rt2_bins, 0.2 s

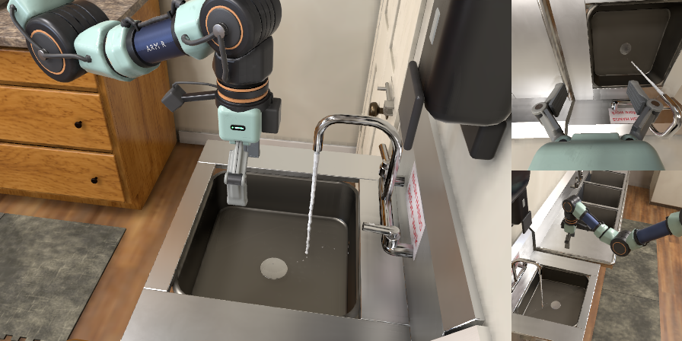R 496 -182 1148, 0 0 -100, 0 100 0, 96. Base. Camera 596 -681 1572, -13 77 -63, 99 16 0

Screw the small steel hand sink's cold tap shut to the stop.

0 128 128 128 128 128 128 0 164 136 128
